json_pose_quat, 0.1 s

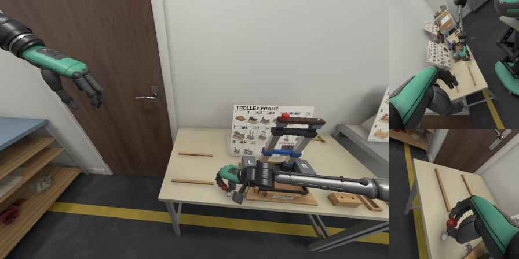R 414 -92 834, 1 0 -100, 69 72 0, 17, tips 15 31 124, 24 63 125, 6 64 125, -10 42 56, -22 41 51. L 408 335 1211, 0 0 -100, -17 99 0, 38, tips 15 -20 125, 24 -73 125, 7 -74 126, -10 -40 66, -21 -39 60. Base. Head 5 35. Camera 117 8 1375, 78 7 -62, 9 -100 -1
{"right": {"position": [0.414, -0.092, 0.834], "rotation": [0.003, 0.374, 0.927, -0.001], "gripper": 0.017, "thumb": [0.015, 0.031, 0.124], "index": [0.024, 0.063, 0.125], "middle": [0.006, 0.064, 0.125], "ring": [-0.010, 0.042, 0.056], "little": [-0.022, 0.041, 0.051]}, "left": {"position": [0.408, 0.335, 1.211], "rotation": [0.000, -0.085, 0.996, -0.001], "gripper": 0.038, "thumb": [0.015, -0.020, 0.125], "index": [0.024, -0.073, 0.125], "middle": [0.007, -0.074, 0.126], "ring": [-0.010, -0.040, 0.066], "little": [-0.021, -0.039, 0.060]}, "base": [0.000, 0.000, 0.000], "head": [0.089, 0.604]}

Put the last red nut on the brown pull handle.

{"right": {"position": [0.422, -0.125, 0.877], "rotation": [0.007, 0.362, 0.932, 0.001], "gripper": 0.002, "thumb": [0.015, 0.043, 0.121], "index": [0.023, 0.057, 0.123], "middle": [0.006, 0.056, 0.122], "little": [-0.021, 0.041, 0.051]}, "left": {"ring": [-0.010, -0.040, 0.065]}}
